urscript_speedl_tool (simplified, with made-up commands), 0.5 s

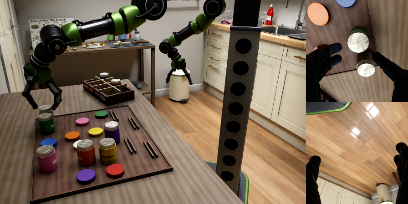R 159 537 1591, 7 99 14, -93 2 36, 126, tips 0 -75 146, 12 74 147, -12 74 147. L -380 377 866, 2 100 1, -100 2 2, 52, tips 0 35 145, 12 -34 146, -12 -34 147. Base. Camera 1308, 0 39 92, 100 0 0

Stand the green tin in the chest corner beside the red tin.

right: speedl(in_tool([0.000, 0.000, 0.000, 0.00, 0.00, 0.00]), a=5)
right: rq_move(0)
right: set_thumb([0.000, 0.000, 0.000])
right: set_index([0.000, 0.000, 0.000])
right: set_middle([0.000, 0.000, 0.000])
left: speedl(in_tool([0.004, 0.001, 0.000, 0.00, 0.00, 0.00]), a=5)
left: rq_move(148)
left: set_thumb([0.000, 0.000, 0.000])
left: set_index([0.000, 0.000, 0.000])
left: set_middle([0.000, 0.000, 0.000])
set_base([0.000, 0.000, 0.000])
